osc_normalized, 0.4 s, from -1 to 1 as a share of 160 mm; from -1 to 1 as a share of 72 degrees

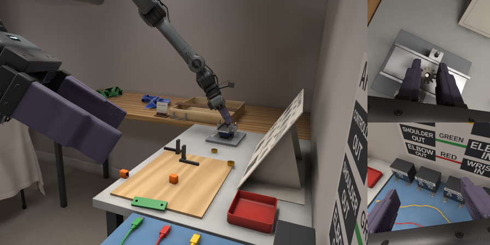R 374 -435 1178, 79 27 -55, 38 -92 9, 94. L 420 597 912, 54 2 -84, 6 -100 2, 26. Base. Camera 506 -677 1263, -22 94 -28, 97 23 3

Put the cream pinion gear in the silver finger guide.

[0.000, 0.000, 0.000, 0.000, 0.000, 0.000, -1.00, -0.005, 0.006, -0.029, -0.010, 0.001, 0.000, 1.00, 0.000, 0.000, 0.000]
